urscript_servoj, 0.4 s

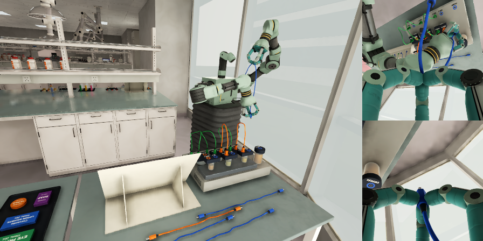R joints 94 49 -75 119 -106 96 140, 438 -131 328, 10 41 -91, 8 91 41, 8, tips 0 -13 131, 10 6 132, -9 5 132. L joints 125 -2 -54 60 -116 139 115, 377 -112 646, -5 -42 -90, 12 90 -43, 0, tips 0 8 133, 6 -4 133, -6 -5 133. Torso joints 417. Base. Camera 1080 -1126 658, -77 54 -33, 56 83 4
servoj([1.6424, 0.8487, -1.3008, 2.0824, -1.8493, 1.6736, 2.4372]) # right
rq_move(241) # right
set_thumb([0.000, -0.013, 0.131]) # right
set_index([0.010, 0.006, 0.132]) # right
set_middle([-0.009, 0.005, 0.132]) # right
servoj([2.1757, -0.0364, -0.9450, 1.0539, -2.0210, 2.4290, 2.0074]) # left
rq_move(255) # left
set_thumb([0.000, 0.008, 0.133]) # left
set_index([0.006, -0.004, 0.133]) # left
set_middle([-0.006, -0.005, 0.133]) # left
set_torso([0.417])
set_base([0.000, 0.000, 0.0000])

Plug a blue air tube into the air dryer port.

servoj([1.6415, 0.8486, -1.3021, 2.0785, -1.8489, 1.6733, 2.4343]) # right
rq_move(255) # right
set_thumb([0.000, 0.001, 0.119]) # right
set_index([-0.011, -0.004, 0.116]) # right
set_middle([0.012, -0.003, 0.115]) # right
servoj([2.1776, -0.0374, -0.9484, 1.0475, -2.0204, 2.4303, 2.0024]) # left
rq_move(230) # left
set_thumb([0.000, -0.009, 0.119]) # left
set_index([-0.015, 0.009, 0.110]) # left
set_middle([0.015, 0.009, 0.110]) # left
